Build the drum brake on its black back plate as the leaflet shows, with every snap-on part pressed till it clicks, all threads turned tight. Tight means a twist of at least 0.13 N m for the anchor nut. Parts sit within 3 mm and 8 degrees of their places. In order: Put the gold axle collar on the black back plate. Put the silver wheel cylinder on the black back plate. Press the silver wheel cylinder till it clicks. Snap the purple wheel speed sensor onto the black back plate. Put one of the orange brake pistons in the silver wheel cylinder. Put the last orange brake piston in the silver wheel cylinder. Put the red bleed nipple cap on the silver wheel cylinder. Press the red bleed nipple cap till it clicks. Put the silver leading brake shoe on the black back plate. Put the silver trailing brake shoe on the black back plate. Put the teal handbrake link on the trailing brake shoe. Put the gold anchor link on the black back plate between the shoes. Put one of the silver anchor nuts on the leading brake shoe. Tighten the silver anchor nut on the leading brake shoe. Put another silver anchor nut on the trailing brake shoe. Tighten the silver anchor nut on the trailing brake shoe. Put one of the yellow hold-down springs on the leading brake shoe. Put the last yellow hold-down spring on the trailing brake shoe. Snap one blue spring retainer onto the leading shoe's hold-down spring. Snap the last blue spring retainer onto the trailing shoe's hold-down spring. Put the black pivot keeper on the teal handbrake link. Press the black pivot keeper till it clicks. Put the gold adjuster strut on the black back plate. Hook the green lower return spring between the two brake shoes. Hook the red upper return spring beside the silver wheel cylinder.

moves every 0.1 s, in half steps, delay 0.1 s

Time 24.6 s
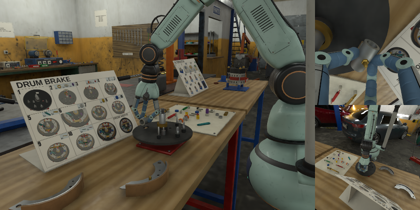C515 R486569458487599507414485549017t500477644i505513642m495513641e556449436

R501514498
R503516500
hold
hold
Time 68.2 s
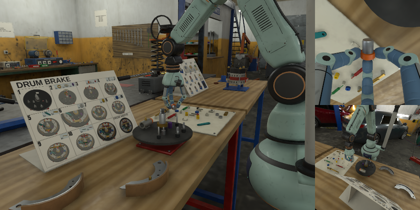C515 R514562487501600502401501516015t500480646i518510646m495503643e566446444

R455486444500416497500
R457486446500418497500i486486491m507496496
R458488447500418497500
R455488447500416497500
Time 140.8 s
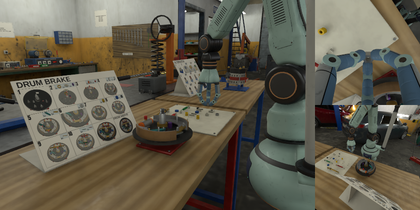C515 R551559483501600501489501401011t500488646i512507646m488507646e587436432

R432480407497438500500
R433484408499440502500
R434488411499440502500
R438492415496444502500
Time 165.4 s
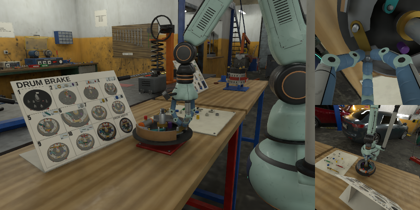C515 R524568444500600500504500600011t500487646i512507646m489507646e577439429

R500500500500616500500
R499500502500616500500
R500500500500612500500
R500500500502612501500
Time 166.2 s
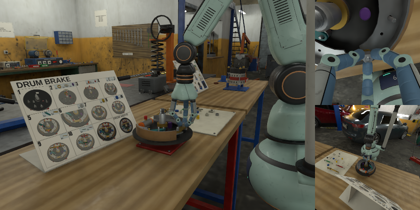C515 R524568444500600500597500525014t500485647i514508647m487508646e577439429

hold
R500500500
hold
Ri501501500
R500498500500474500500
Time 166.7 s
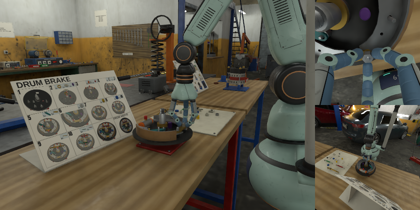C515 R524568444500600500597500525018t500483646i515508647m485509646e577439429

R500494500500428500500t500499500
R500492500500396500500m499500500
R500492500500388500500t500499500
R500494500500388500500
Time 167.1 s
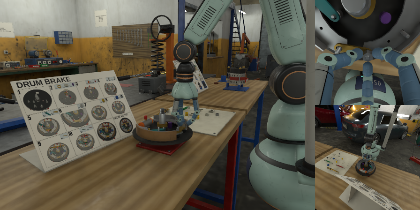C515 R524567444500600500567500574019t500483646i515509647m485509646e578438429

R500494500501386498500
R500496500501386498500
R500498500498384499500
R500500500498386499500
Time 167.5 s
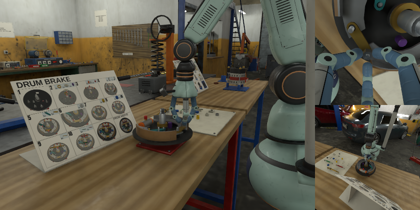C515 R524566444500600500476500597020t500482646i516509647m484509646e579438429

R499500502500386500500
R500500500500384500500
R500500500500384500500
R500500500501388498500
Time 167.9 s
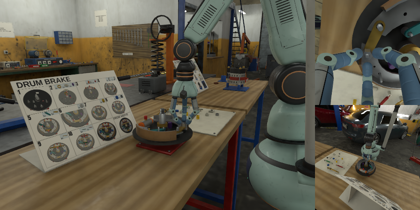C515 R524566444499600500411500545020t500482646i516509647m484509646e579438429

R500500500501384498500
R500500500498386499500
R500500500498388499500
R500500500500384500500
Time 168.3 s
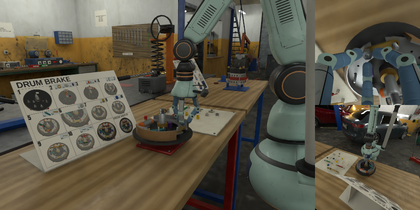C515 R524566444500600500408500460020t500482646i516509647m484509646e579438429

R500500500500386500500
R500502500500386500500
R500504500500386500500
R500504500500386500500
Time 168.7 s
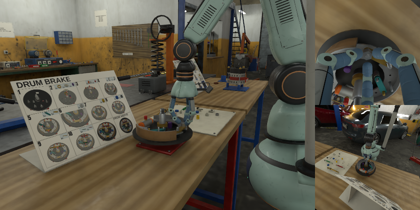C515 R524566444500600500472500404020t500482646i516509647m484509646e578438429

R500506500501384498500
R500508500501386498500
R500508500500384500500
R500506500500412500500
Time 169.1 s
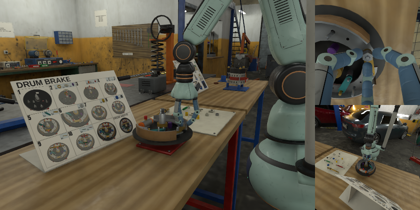C515 R524568444500600500556500417020t500482646i516509647m484509646e577438429

R500502500500458500500
hold
hold
hold
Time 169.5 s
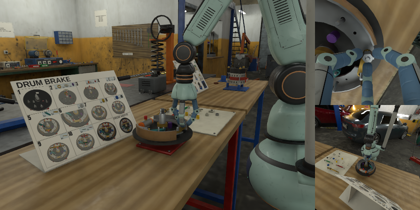C515 R524568444500600500570500429020t500482646i516509647m484509646e577439429

Rt500504501i495497500m503498501
hold
Rt500505500m504498500
Rt500501499i499500499m505497499
Rt500505498i493496497m505497498
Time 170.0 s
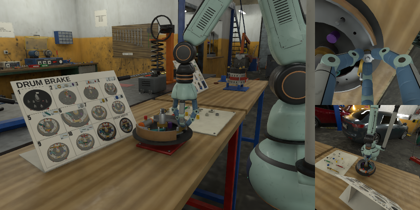C515 R524568444500600500570500429014t500485647i513508648m487507647e577438429

Rt500513494i484490491m514492492
Rt500517491i478487486m519489487
hold
R500500500500526500500
R500500500500572500500
R500500500500604500500t500515492
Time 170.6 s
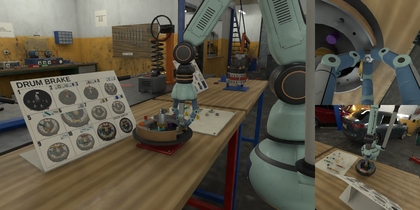C515 R524568444500600500558500418011t500487646i512507647m488507646e577439430

R500500500500612500500t500517490i477487484m520488486
R500500500502616501500t500519489i475485482m523487484
R500500500502616501500t500521488i473484480m525485482
R500500500499614502500
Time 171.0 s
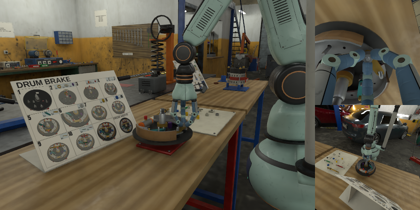C515 R524568445500600501476501403011t500487646i512507647m488507646e577439429

R500500500499614502500
R498500499500616500500
R498500499500614500500
R500500500500614500500
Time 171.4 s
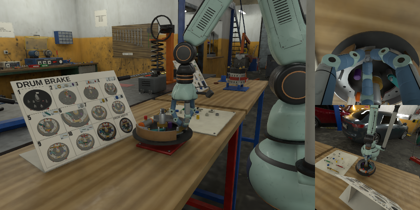C515 R524568444500600500410500456011t500487646i512507647m488506646e577439430

R500500500500614500500
R498500499502614501500
R498500499502612501500
R500500500499616502500
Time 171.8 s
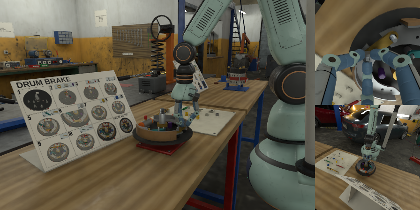C515 R524568444500600501408500540010t500487646i512507647m488506646e577439429

R500500500499616502500
R498500499500614500500
R498500499500612500500
R498502499500614500500
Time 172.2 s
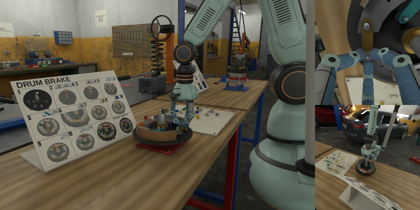C515 R524568444500600500472500596010t500487646i512506647m490509646e577439430

R498500499500616500500
R500500500502614501500
R499500502502614501500i472486480m523483482
R497500500499614502500
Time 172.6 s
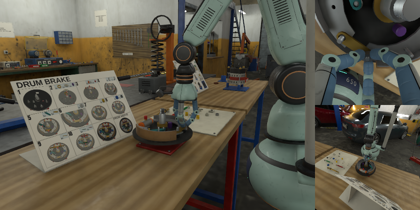C515 R524568444500600500555500583010t500487646i512506647m490508646e577439429

R500500500499616502500
R500500500500588500500t500511494i485492491m512490492
R500500500501540498500t500501500i500499500m501500500
Rt500498500i501501500m498501500
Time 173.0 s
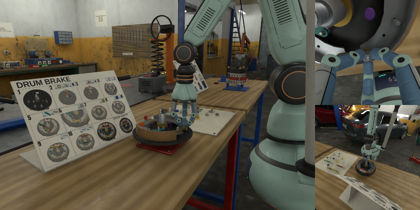C515 R524568444500600500597500526011t500486647i513506647m490508646e577439430

R499500502500502500500t500496500i503502500m496502500
hold
hold
Ri501501500m499500500
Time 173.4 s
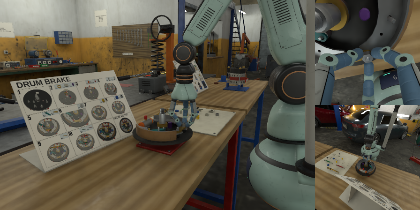C515 R524568445500600500597500524019t500482647i516508647m486511646e577439430

Rm499499500
R500500500500478500500i500501500m499499500
R500500500500442500500m499499500
R500500500500416500500
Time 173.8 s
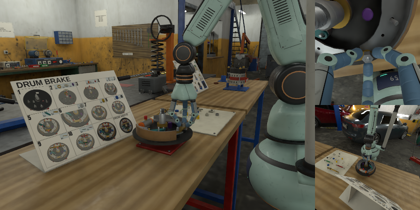C515 R524568445500600500590500544020t500482647i516509647m485510646e577439430

R501500498500410500500m499500500
R501500498500408500500
R500500500500408500500
R500500500500430500500
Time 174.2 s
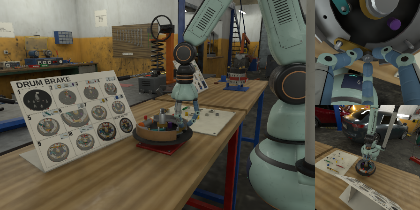C515 R524568444500600500540500591020t500482647i516509647m484510646e577439429

R500500500500468500500
hold
hold
R500500500500476500500
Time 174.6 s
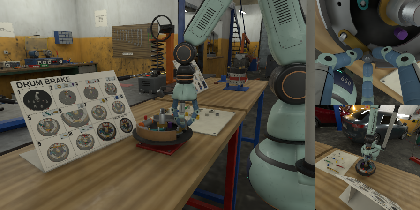C515 R524568444500600500527500596020t500482647i516509647m484510646e577439429

R500500500500456500500t500505500i494497499m504497500
R500500500498468499500
Rt500505500
Rt500501499i498499499m501499499
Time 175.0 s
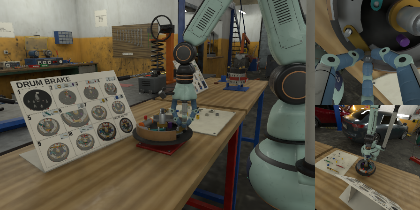C515 R524568444500600500506500600014t500485647i513507647m486508647e577439430

Rt500509496i489494494m511494494
Rt500516491i480488486m520489487
Rt500521487i474485480m526485481
Rt500518489i477487484m522487485
R500498500502504501500t500514493i482489489m517490490
R500498500502524501500
R500500500500546500500m517490489
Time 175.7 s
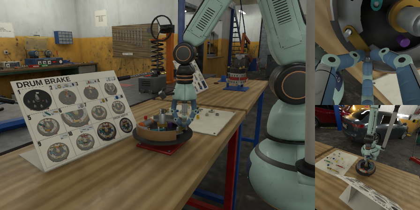C515 R524568444500600500510500600011t500487646i512506646m488507646e577439429

R500500500500556500500i481490488
R500500500500558500500
R499500502500558500500t500516491i476492486m516485488
R499500502500560500500t500518489i473492483m517482486
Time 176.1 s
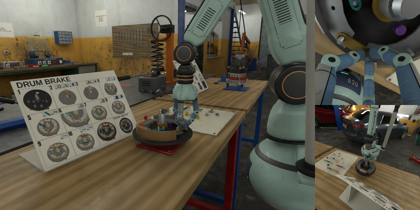C515 R524568444500600500549500587012t500487646i515503646m491510645e577439429

R499500502500560500500t500520488i470492481m518480484
R499500502500556500500
R499500502500534500500i469494481m516478485
R500500503500512500500i468495481m515476485
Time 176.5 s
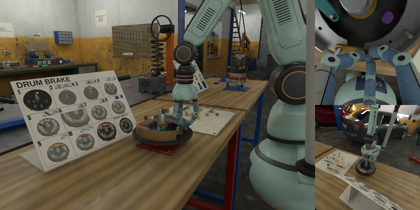C515 R524568444500600500580500560012t500487646i514501646m493512645e576439430

Rt501520488i470497482m515474483
Rt501520488i472498483
Rt501515492i480495488m516481487
Rt500505498i492499497m505493497
Rt500499500i501500500m499500500
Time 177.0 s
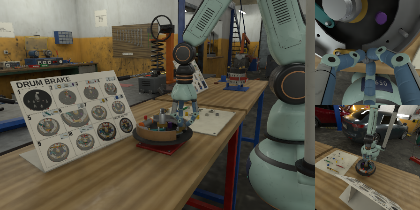C515 R524568445500600500582500558011t500487646i512501645m491513646e576439430

Rt500497500i502502500m497501500
Ri502502499
hold
Rt500499500m499500500
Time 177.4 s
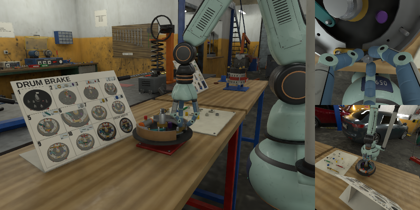C515 R524568444500600500582500558018t500484646i516502645m488514646e577439430

Ri499501500
Ri498501500
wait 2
R500500500500462500500i497501499
R500500500500424500500
R500500500500412500500t500500499
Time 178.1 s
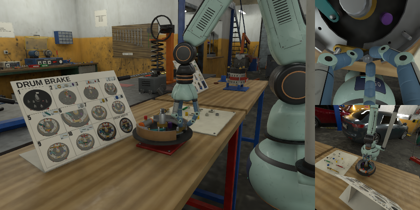C515 R524568444500600500562500579018t500483646i515504645m488514646e577439430

R500498500500420500500t500504500i499505501m500493501
R500498500500450500500i500505501
R500500500500480500500t500503501m501494501
Rt500500499i499500500m501498499
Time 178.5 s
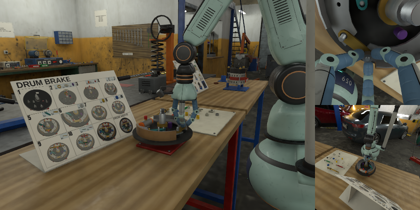C515 R524568444500600500527500596015t500485647i514509646m487508647e577439430

Rt500507496i490494495m511494493
R500500500t500515492i481489489m520489487
Rt500514493i483490490m518490489
hold
R500498500500504500500
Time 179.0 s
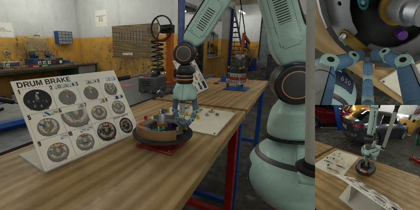C515 R524568444500600500527500596011t500487646i512507645m488508646e577439430

R500500500500524500500
R500500500500544500500
R500500500500554500500
R500500500500556500500
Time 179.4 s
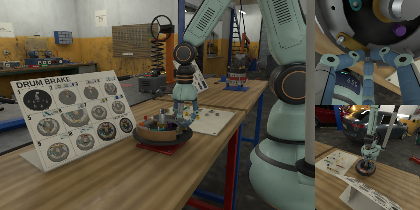C515 R524568444500600500547500588011t500487646i513505645m490509646e577439430

R499500502500554500500t500514492i480493489m515487489
R499500502500550500500t500516491i476493486m516485487
R499500502500532500500t500518489i474493484m518483485
Rt500519489i472493483m518482484
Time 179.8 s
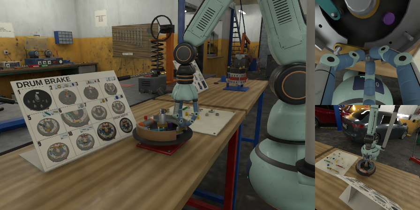C515 R524569444500600500577500564012t500487646i515503645m492511645e577439430

Rm518481485
Rm517480485
R499500502500502500500t500522487i468492479m521478481
Rt500525484i465490474m524476476
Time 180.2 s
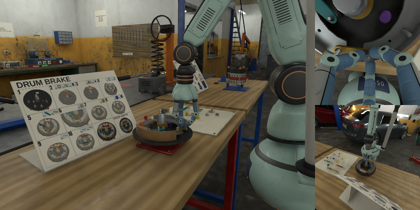C515 R524569444500600500578500563011t500487645i515504645m492511645e577439430

Rt500526483i464490473m525475475
R499500502500504500500
R499500502500508500500i463490473m524474475
R499500502501508498500
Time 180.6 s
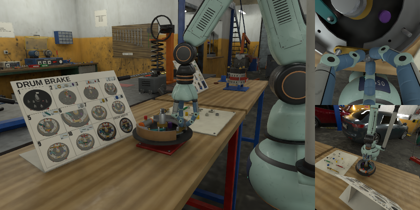C515 R524569444500600500580500561011t500487645i514504645m493511645e576439430

R499500502501510498500
R500500503500510500500t501525483i463491473m524473475
R500500503500508500500
R499500502500506500500
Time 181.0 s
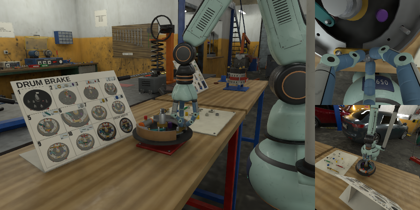C515 R524569444500600500583500555011t500487645i514504645m492510645e576439430

Rt501525483i462492473m523473475
hold
hold
Rt501513493i478494488m515485489
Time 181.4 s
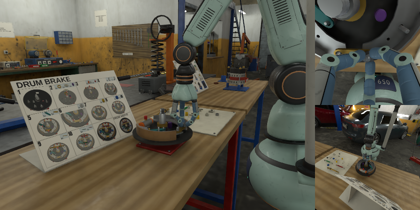C515 R524569444500600500584500554011t500487645i514504645m492511645e576439430

Rt500499500i500499500m501500500
Rt500498500i502501500m498501500
Rt500497500i503502500m497502500
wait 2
Rt500499500i500501500
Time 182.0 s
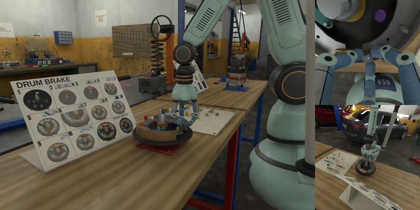C515 R524569444500600500585500553019t500483645i518506645m489513646e576439430

hold
R502488501500498500500
R503470505500496500500
R510460513500488500500t500498500i501502500m496499500
R518460528500478500500t500497501i501503501m494499501
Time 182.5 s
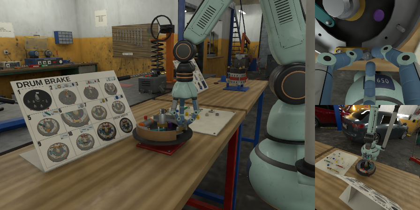C515 R525564445500600500583500556019t500483645i517506645m489513645e581437428

R524468540500468500500i501503501m494498501
R528478547500462500500t500498501i501503501
R535486558501452498500
R544492573501440498500i500501500
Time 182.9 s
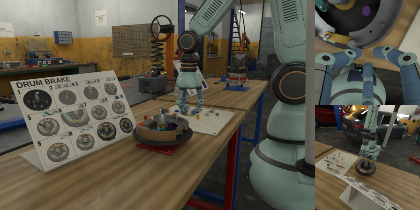C515 R530558454500600500566501575024t500480646i518510646m483511646e587436427

R552496588500428500500m499500500
R559500595500422500500
R560506597501420498500
R559510595503420497500
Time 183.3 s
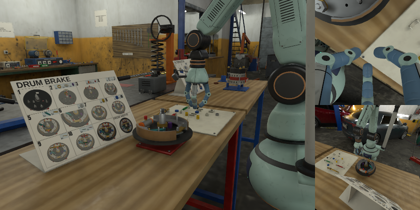C515 R540557471499600499524501597025t500479646i518510646m482510646e588436429

R559512595501420498500
R560512597501420498500
R560512600501418498500
R560514597501420498500
